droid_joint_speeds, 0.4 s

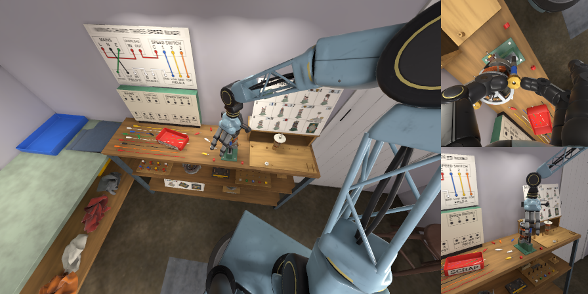R joints -15 29 44 109 -26 52 -96, 463 458 188, -1 0 -100, -98 22 0, 19, tips 0 -23 157, 30 100 174, 0 19 159, -30 107 170. Torso joints 530. Camera 14 242 805, 50 31 -81, 53 -85 0

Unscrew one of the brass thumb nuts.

[-0.04, -0.02, -0.05, 0.00, 0.04, -0.01, 0.18, 0.88, 0.000, -0.004, -0.002, 0.000, -0.009, 0.005, 0.000, 0.007, -0.001, 0.000, 0.007, -0.004, 0.000]
